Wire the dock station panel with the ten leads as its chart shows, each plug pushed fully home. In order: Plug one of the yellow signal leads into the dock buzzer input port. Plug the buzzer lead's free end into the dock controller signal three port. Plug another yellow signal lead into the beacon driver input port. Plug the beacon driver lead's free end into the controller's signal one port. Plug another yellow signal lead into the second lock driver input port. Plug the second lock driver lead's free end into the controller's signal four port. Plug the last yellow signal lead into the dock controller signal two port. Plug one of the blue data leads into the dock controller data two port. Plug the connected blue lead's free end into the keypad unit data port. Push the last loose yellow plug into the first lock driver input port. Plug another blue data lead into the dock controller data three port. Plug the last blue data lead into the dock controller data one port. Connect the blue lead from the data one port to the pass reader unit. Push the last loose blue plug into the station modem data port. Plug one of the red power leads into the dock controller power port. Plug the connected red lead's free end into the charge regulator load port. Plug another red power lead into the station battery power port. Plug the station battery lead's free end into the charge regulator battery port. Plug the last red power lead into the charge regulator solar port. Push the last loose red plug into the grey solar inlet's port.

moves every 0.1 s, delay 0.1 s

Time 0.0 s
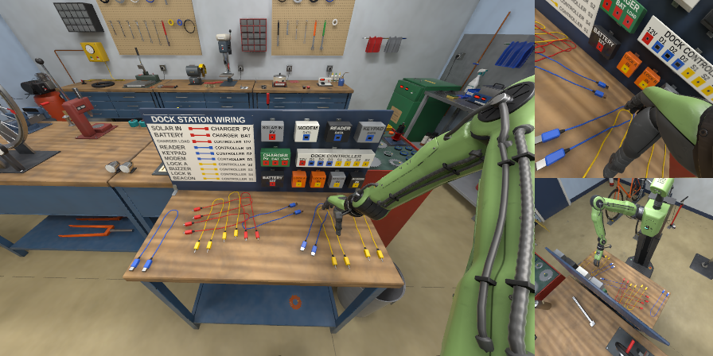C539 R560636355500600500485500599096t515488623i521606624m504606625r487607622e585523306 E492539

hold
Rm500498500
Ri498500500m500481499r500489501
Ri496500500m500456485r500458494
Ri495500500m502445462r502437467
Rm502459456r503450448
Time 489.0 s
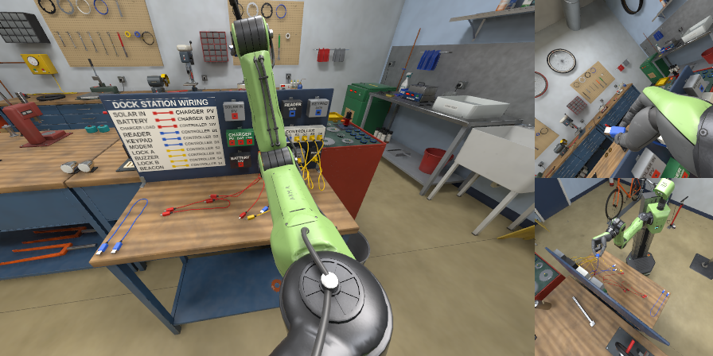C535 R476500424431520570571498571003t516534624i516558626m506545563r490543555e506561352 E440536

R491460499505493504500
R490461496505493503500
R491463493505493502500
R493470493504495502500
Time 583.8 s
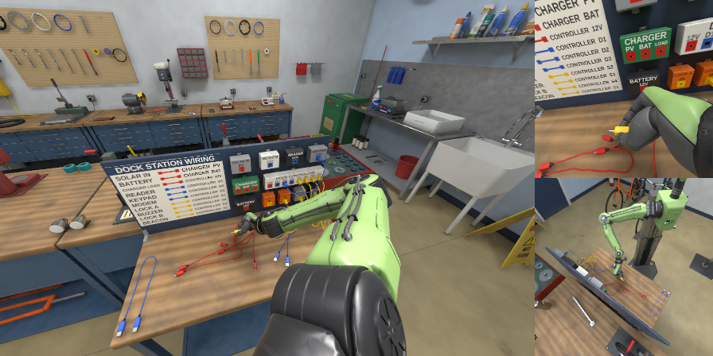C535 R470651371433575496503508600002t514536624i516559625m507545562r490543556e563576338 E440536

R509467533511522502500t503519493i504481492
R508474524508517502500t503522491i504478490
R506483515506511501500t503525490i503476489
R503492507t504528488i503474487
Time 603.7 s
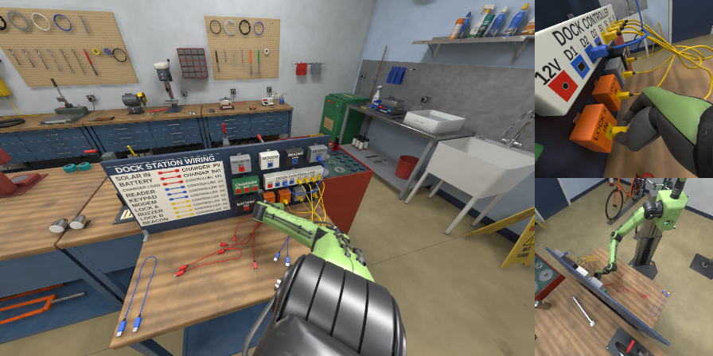C535 R505665416469565570595522521001t516536624i517558624m506545563r490543556e545614327 E440536

R499500503500502501500
R498500504499502501500
R498500505499503501500t505536481i506467481
R498500506499503501500
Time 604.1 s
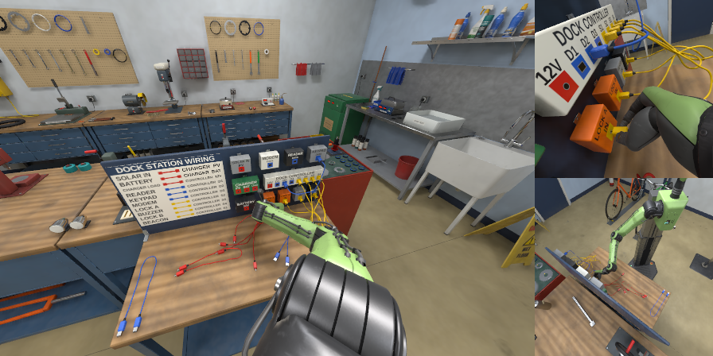C535 R504665417470565570595523519001t515536624i516558624m506545563r490543556e544614327 E440536

R497501507499502501500
R497501508500502501500
R497501509500502502500
R497501510500502502500
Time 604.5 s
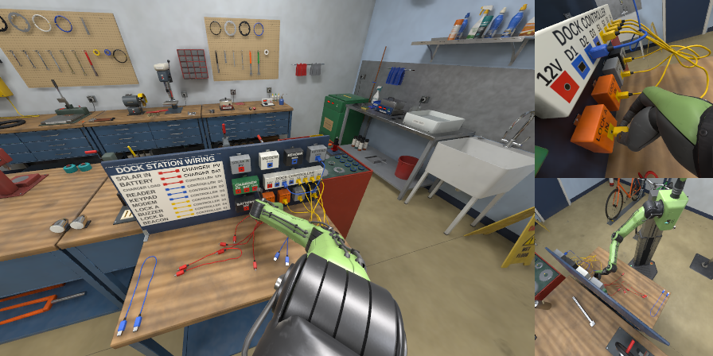C535 R504665418472566570596524515000t513536623i516558624m506545563r490543556e541615329 E440536

R497501511
R497501511
R497501511
hold
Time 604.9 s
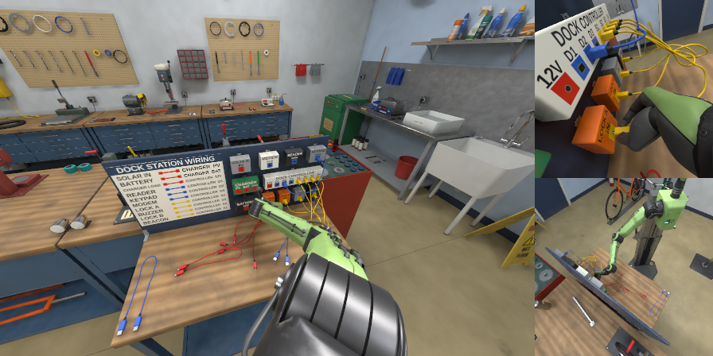C535 R504665419473565571596525513000t511537623i516558624m506545563r490543556e539615329 E440536

hold
hold
R496501509499505502500
R496500509498510503500
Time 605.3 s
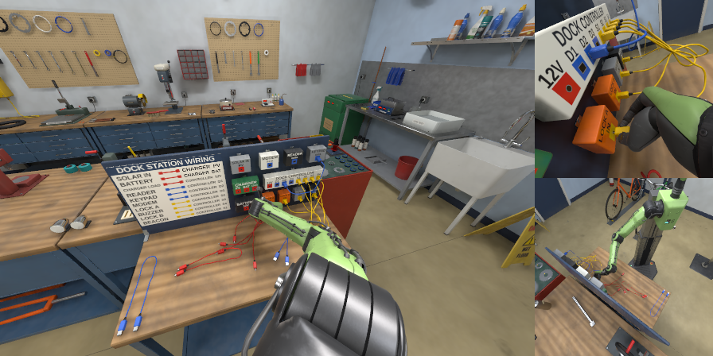C535 R504665419473566571596525513000t510537623i516558624m506545563r490543556e539615329 E440536

R496501509499507503500
R496501510
R497501511500499501500
R497501511500498500500
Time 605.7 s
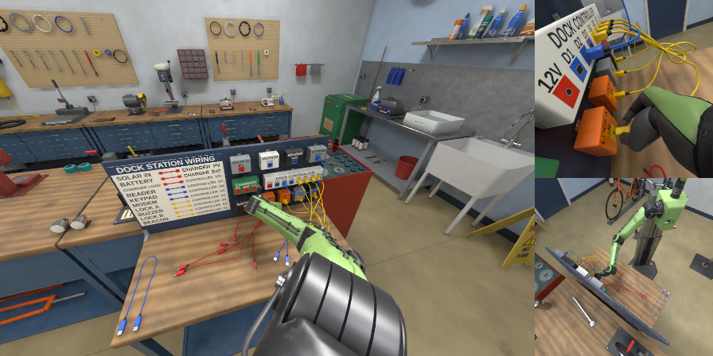C535 R503664419479566572596528502000t509538622i517558624m506545563r490543556e535616330 E440536

hold
R497502510501498501500
hold
hold
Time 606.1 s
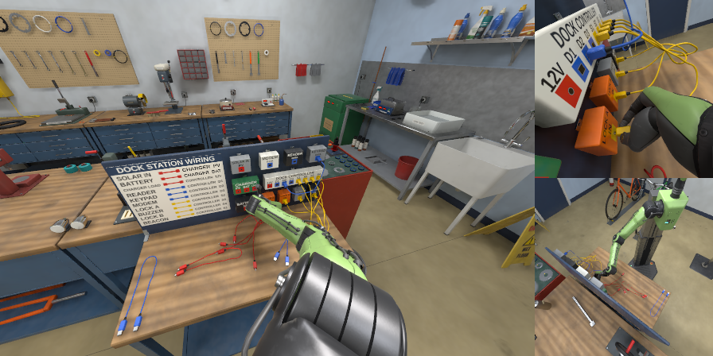C535 R503664420478566571596528503000t508538622i517558624m506545563r490543556e535616330 E440536

hold
R496501510499506503500
R496501510498512504500
R496501511499508503500
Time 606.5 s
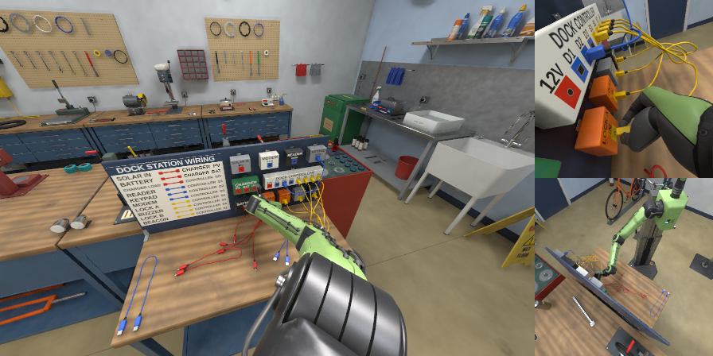C535 R503664420480567572596529500000t507539622i517558624m506545563r490543556e533616331 E440536

R497501512500502502500t513533484
R497501512501499501500
R498502512501497501500
hold
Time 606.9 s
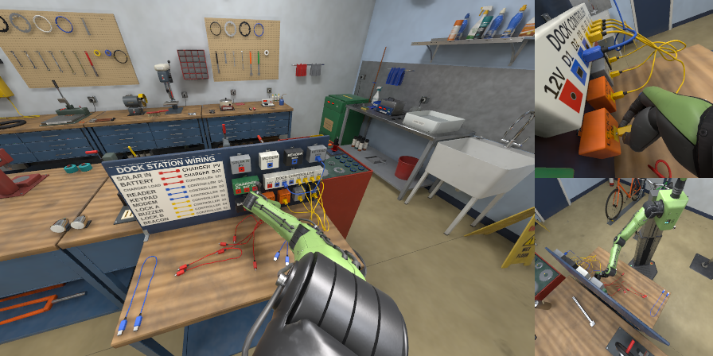C535 R503664421484567572595531492000t504541621i517558624m506545563r490543556e530615332 E440536

hold
hold
hold
hold
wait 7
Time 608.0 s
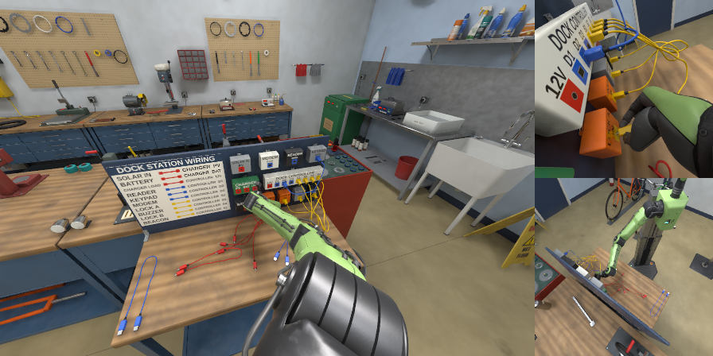C535 R503664421483567572595531493000t503541621i517558624m506545563r490543556e530615332 E440536

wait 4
R501503505502492498500
R503503500503486495500t515529487i505468483
R503503500502489496500t513520492i503477489m500500502r500499502
Rt511503499i500495498m500499507r500498506
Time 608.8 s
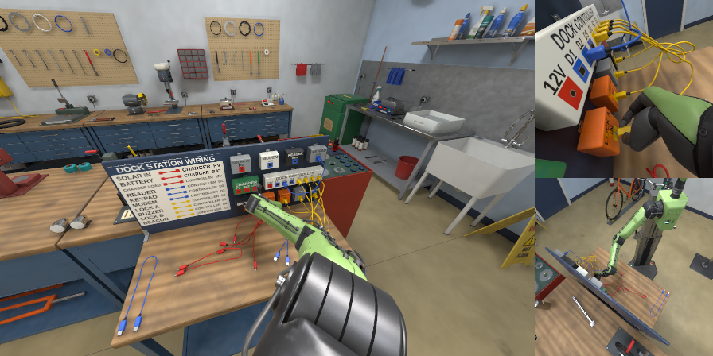C535 R504664419479566572596527503000t505539622i517558624m506545563r490543556e536615329 E440536

Rt509490502i498509501m500499506r500498506
Rt509489502i498511501m500499508r500499506
Rt507489501i497511501r500499505
Rt503494501i499505501r500500505
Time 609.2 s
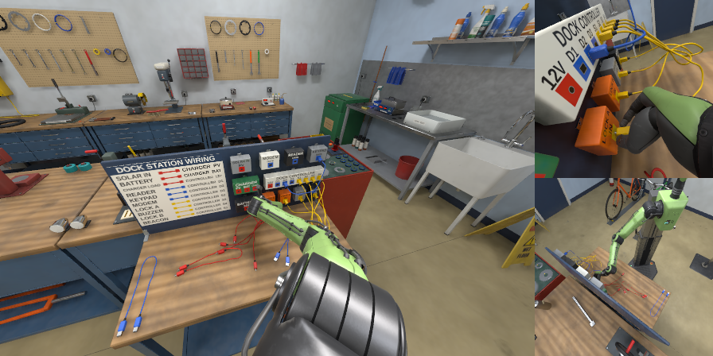C535 R504664419477566571596526507009t514530624i516564625m507544570r490541562e538615328 E440536

Ri499501500m500500502
Ri500499500r500500502
hold
Ri500499500
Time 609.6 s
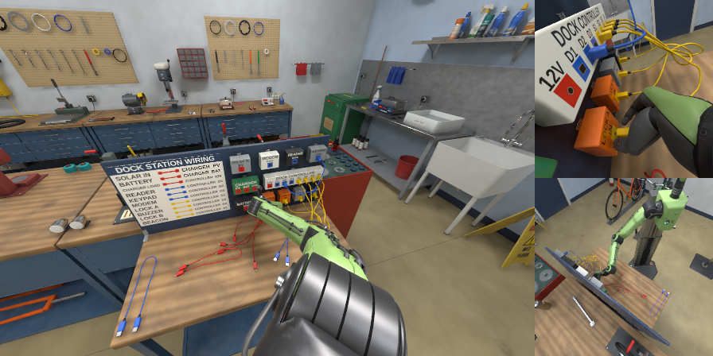C535 R504664419477566571596526507015t515526624i515569625m507543574r490540567e538615328 E440536

hold
hold
Rt502498500
Rr500500499
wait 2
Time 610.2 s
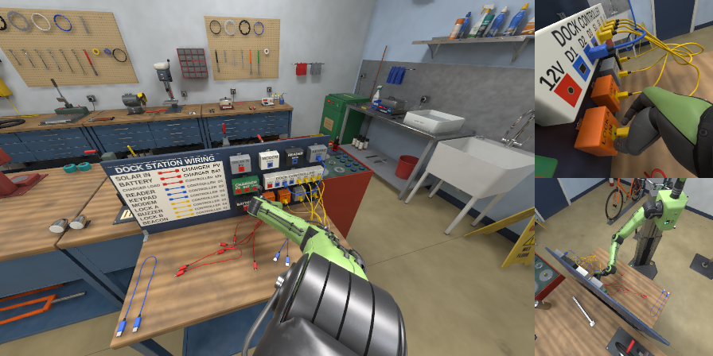C535 R504665419477566571596526507015t515526624i515568625m507543574r490540567e538615328 E440536

Rr501501500
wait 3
Rr499500500
hold
hold
R500500498501499500500t503498501
R501500495501497499500r500499500
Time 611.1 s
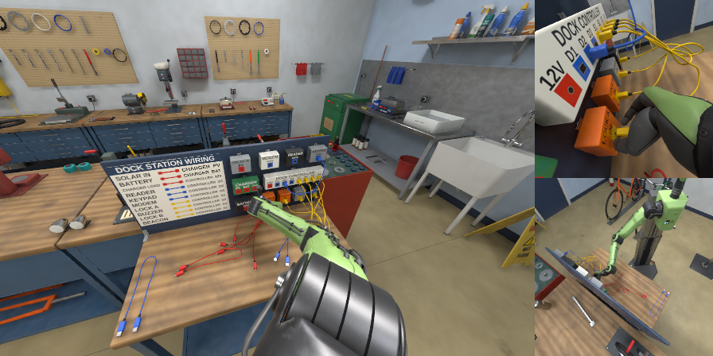C535 R504665419477566571596526507015t515526624i515568625m507543574r490541566e538615328 E440536

R502500494501497498500t501499501
R502500494501497498500t498501500
R502501494501497499500t498502499
R502501494501497499500t498503499
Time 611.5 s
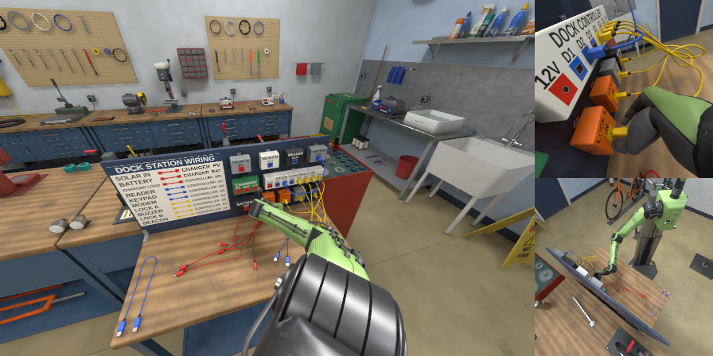C535 R505665416475566571596524512016t517524625i515568625m507543574r490540566e542615327 E440536

R502501494501496499500t500509498i501492498m500500499r500501499
R501501495500496499500t500502500i500497500m499500500r500501500
R501500496500498499500t501508498i501492498m500500499r500500499
Rt499498501i499502501m500501500r500500501
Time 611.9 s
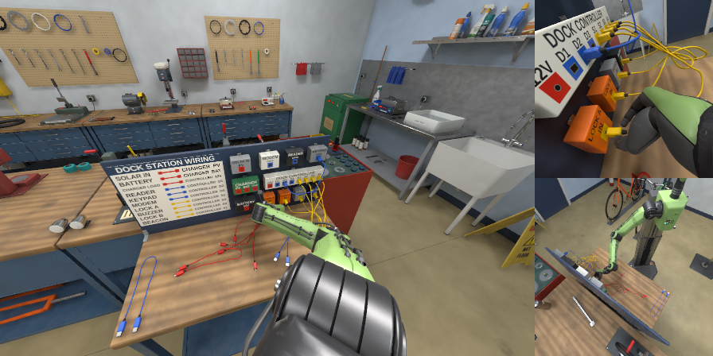C535 R505665414472565570596523517008t515531624i516563625m506543574r490541566e546614326 E440536

R500500500
Rt499496501i499500501m500500501
Ri500496500
Ri500495500
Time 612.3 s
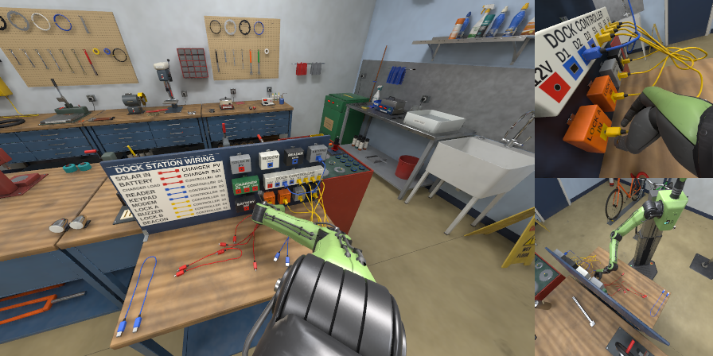C535 R506665414472565570596522518010t515529624i515564625m506544574r490540566e546614326 E440536

Ri500495500
Ri500495500
Ri501494500
Rt500502500i500498500
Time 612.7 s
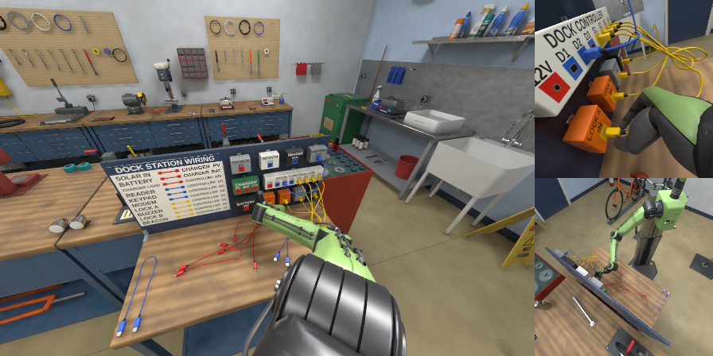C535 R506665414472565570596522518008t515528624i516558626m506543575r490540567e546614326 E440536

Rt501510498i501492497m500500499r500500499
Rt502520495i503482493m500500497r500500497
Rt503526491i505476489
Ri505476489m500500497r500500497
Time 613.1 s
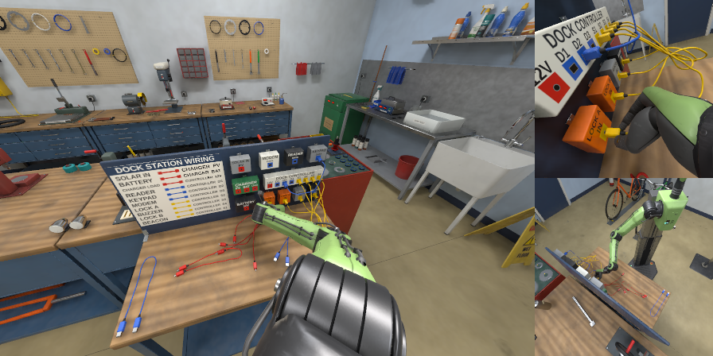C535 R506665414472565570596522518004t515531624i516555625m506543573r490541565e546614326 E440536

Rt503525490i505475488m500500497r500500497
Rt503526490i505474487m500500497r500500497
Rm500500497r500500497
hold
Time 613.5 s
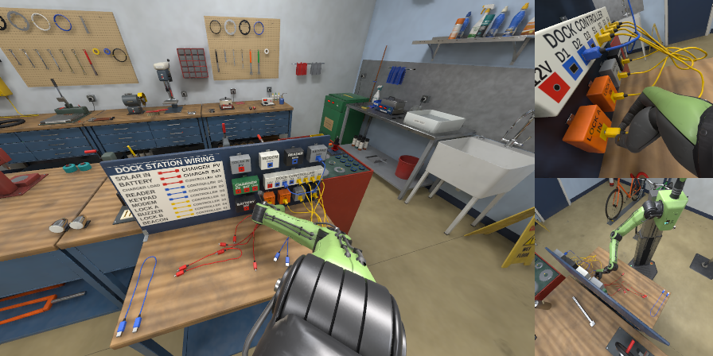C535 R506665414472565570596522518002t515532624i516555626m507544569r490541561e546614326 E440536

Rt504530487i506470484m500500497r500501497
R499500501500503501500t505535483i507465479m500500497
R499500503499505501500t505537482i508464478m500500497r500501497
R498500504499505501500i508463478m500500497r500501498
R498500504499503501500i508462477m500501498
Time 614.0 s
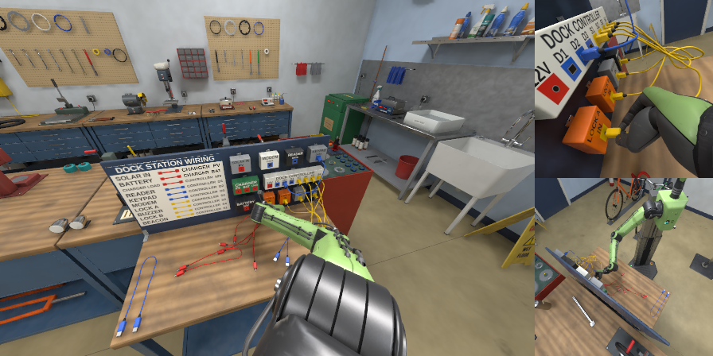C535 R506665414474565571596523514001t513533624i516555626m507544565r490542557e544615326 E440536

R498500505500503501500t507537482r500501499
R497500506500503501500
R497500507500502501500
R497500508500502501500
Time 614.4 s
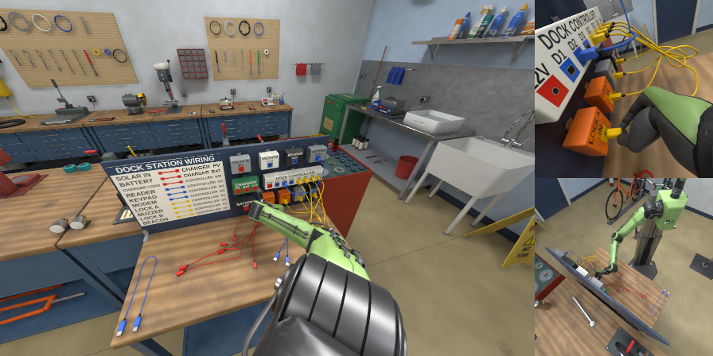C535 R505665415477566571597525509001t511535623i516556626m507545563r490543556e541615327 E440536

R496500509500502501500
R496500510500502501500
R496500511500501501500
R496501511
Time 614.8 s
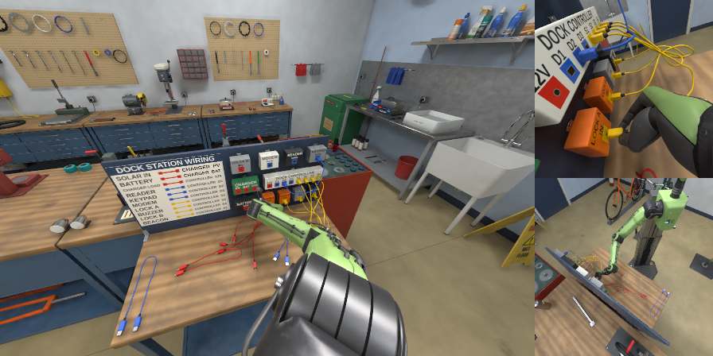C535 R505665416479566572596526505000t509536623i516557626m507545563r490543556e538616329 E440536

hold
R497501510
hold
hold
R496501509499507503500
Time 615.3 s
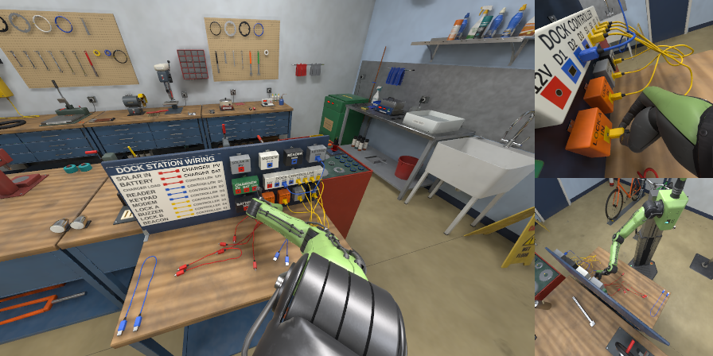C535 R505665417479567572596526504000t508537622i516557626m507545563r490543556e538616329 E440536

R495501509498514505500
R495501510499509504500t512534483i508459476
R496501511
hold
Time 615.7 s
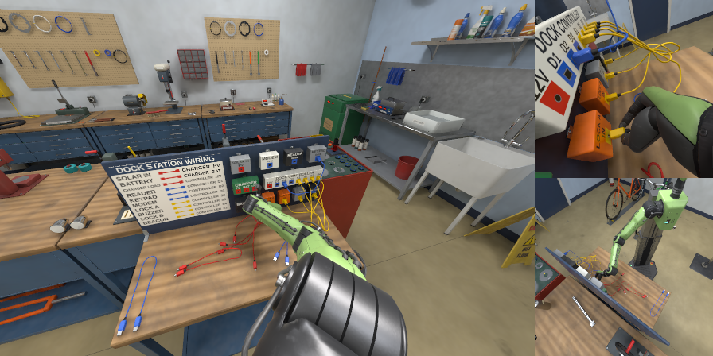C535 R504665417486567573595530490000t505539621i516558626m507545563r490543556e532616330 E440536

hold
R501502504502492498500t514529486i508459476
R504502500503486496500t510521491i505468485
R503502500502490497500t503508498i501489497
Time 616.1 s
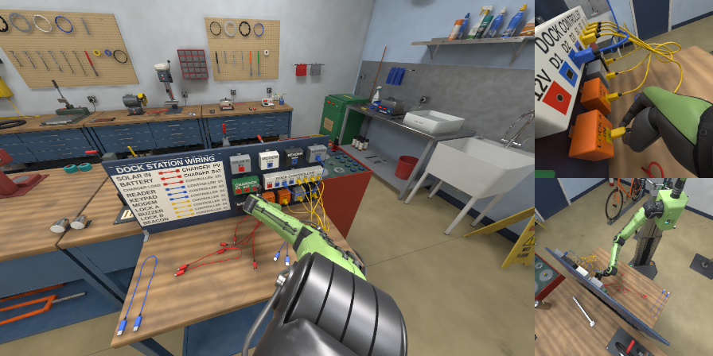C535 R505664417484567573596529495000t505540621i516558627m507545563r490543556e534616329 E440536

Rt499501499i500502500
Rt498501499i499504500
R500502501t499500499i500504500
Rt499498499i499504500
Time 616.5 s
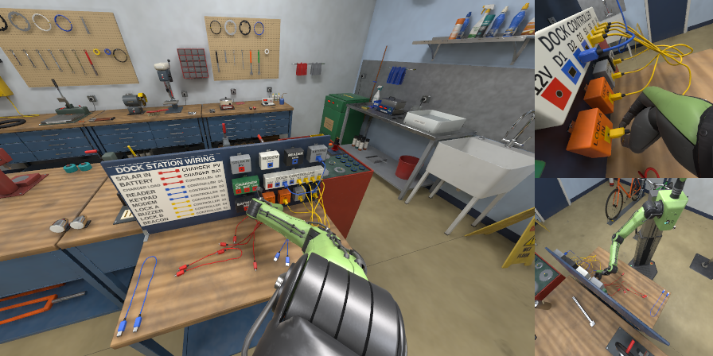C535 R505664416480566572596526503001t505536622i516560627m507545563r490543556e539616328 E440536

R502501500t505489501i499510499m500500502r500498504
Rt509487503i499507499m500499507r500499505
Rt510489503i499504499m500499505r500500507
R499499500t506498502r500499506
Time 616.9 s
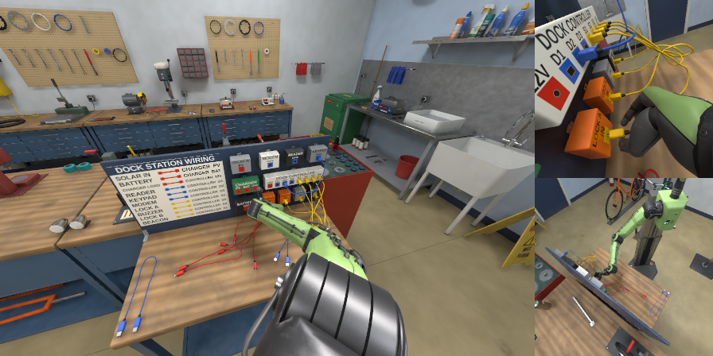C535 R506665415480566572596526503014t509527623i515568626m507544566r490541559e539616327 E440536

Rt502502500i500499499m500499504r500499505
Ri500499500r500499503
Rt500502500
Rm500500502
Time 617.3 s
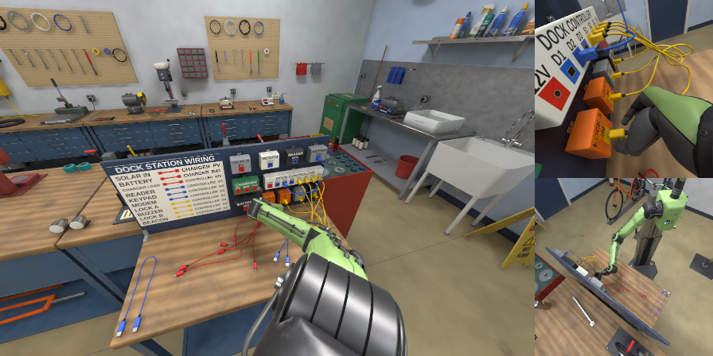C535 R506665415480566572596526503016t515525624i515568625m507543571r490541565e539616327 E440536

hold
Rm499501502
R500500500500499500500
R500500501501496499500
R499499501501493498500t500501500i500498500
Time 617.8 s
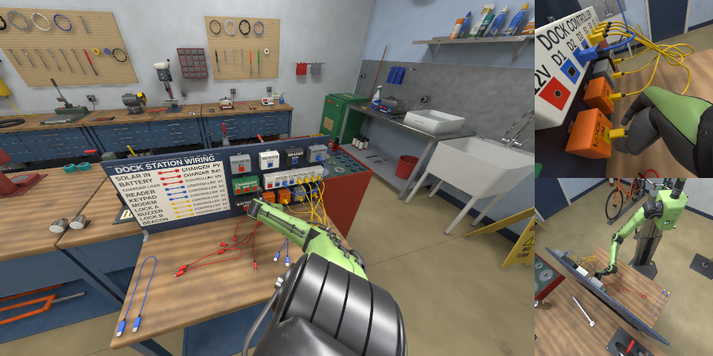C535 R505665415479566572596526504015t515526624i515568626m506543574r490541566e540616327 E440536

R499499501501491498500t501508498i501491498m500500499
R499500501502491498500t500502500i500497500m500501500
R499500501501495499500t501509498i501491498m500500499r500500499
Rt499498501i499502501m500500501r500500501
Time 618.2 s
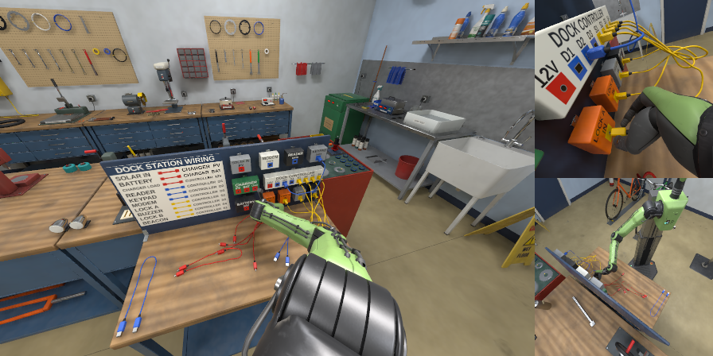C535 R505665416472565571596523516008t515530624i516563625m506543573r490541566e543614327 E440536

Rt500498501
Rt500501500i500499500
Rt501514496i502485495m500500498r500500498
Rt502525491i504475490m500500497r500500497
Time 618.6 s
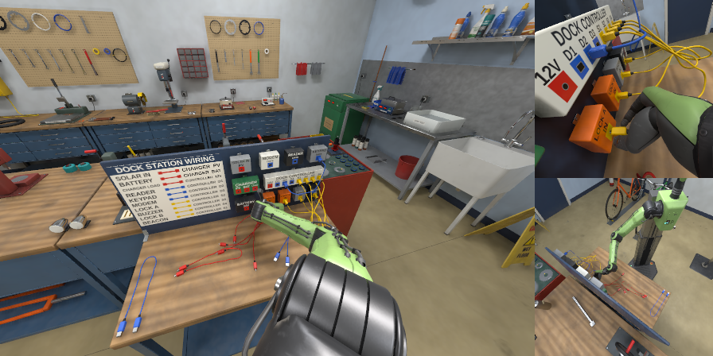C535 R505665416472565570596523517009t515530624i515563626m506543574r490541567e544614327 E440536

Rt500501500i500500501m500500501r500499500
Rt501511497i502491497m500500499r500500499
Rt503521492i504481492m500500497r500500497
Rt503527489i505475488m500500497r500500497
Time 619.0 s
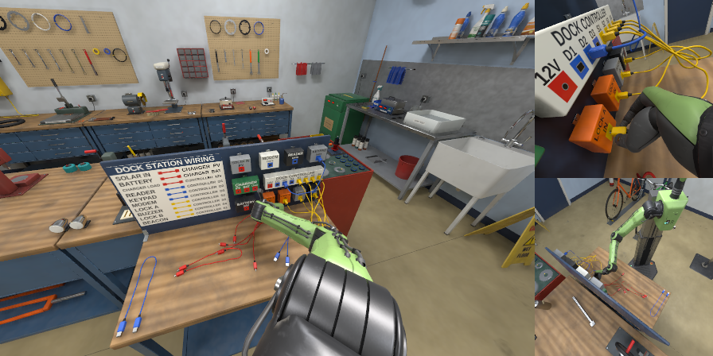C535 R505665416472565570596523517003t515534624i516559625m506543573r490540565e544614327 E440536

R500500500m500500497r500500497
Rm500500497r500500497
Rm500500497
Ri505476489m500500497r500501497
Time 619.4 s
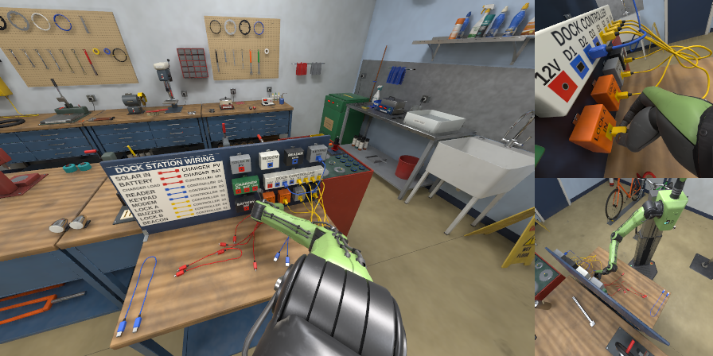C535 R505665416472565570596523517001t515535623i516558624m506543569r490540561e544614327 E440536

hold
Rm500500497r500501498
hold
R501501500i505475489m500501498r500501498
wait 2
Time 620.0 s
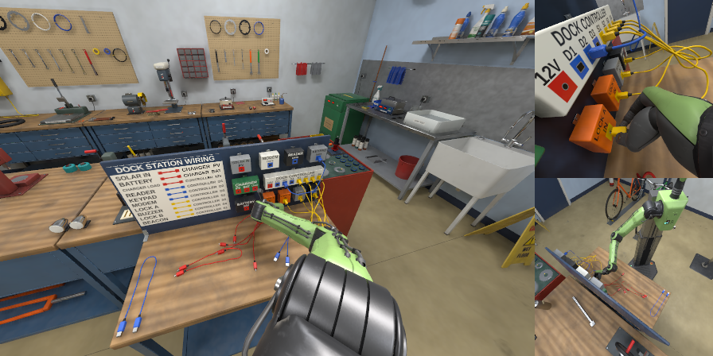C535 R505665416472565570596523517001t515535623i516558625m506544564r490542557e544614327 E440536

hold
R500500500501497499500t504531486i506471485m500501499r500501500
R500500500501495499500t505535482i507467481
R500500501t505536482i507466481
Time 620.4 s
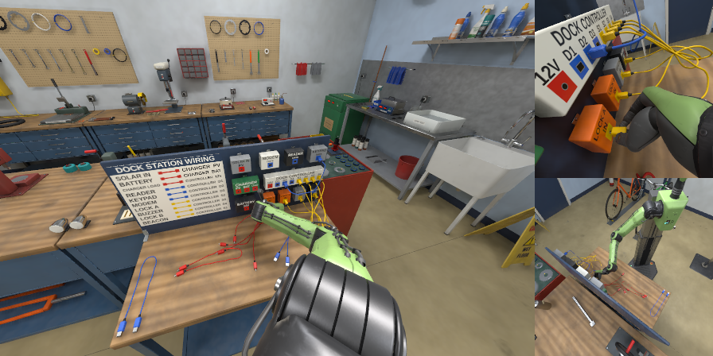C535 R505665416471565570596523519001t515535624i516558625m506545563r490543556e545614327 E440536

R499500502500500500500
R498500503500502501500i507466480
R498500504499503501500
R498500505499503501500
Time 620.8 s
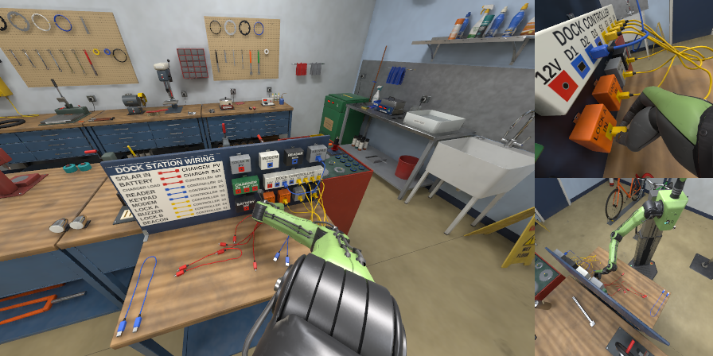C535 R505665417470565570595523520001t515536624i516558625m506545563r490543556e544614327 E440536

R497500506499502501500
R497500507500502501500
R497500508500502502500
R497501509500502502500
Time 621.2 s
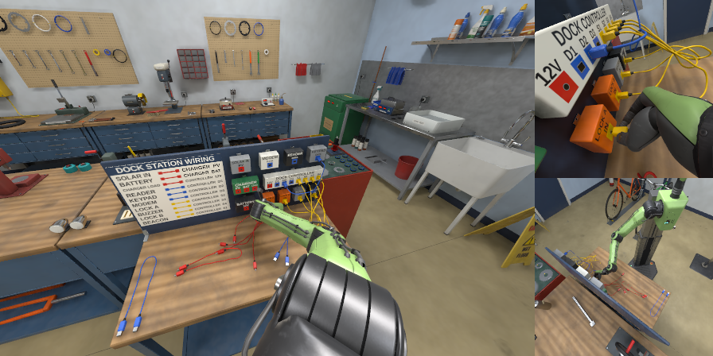C535 R504665418472565570596524516001t513536623i516558625m506545563r490543556e542615328 E440536

R496501510499502501500
R496500511
R496501512500500501500
hold
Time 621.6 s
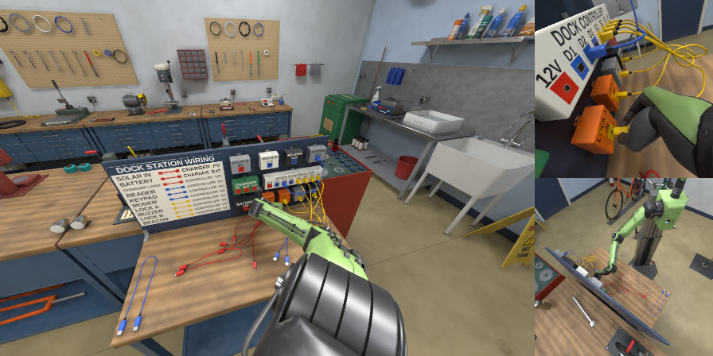C535 R504665419474566570596525513000t511537623i516558625m506545563r490543556e539615329 E440536

R497501510
hold
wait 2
R499501506500501501500
R500500503500503501500
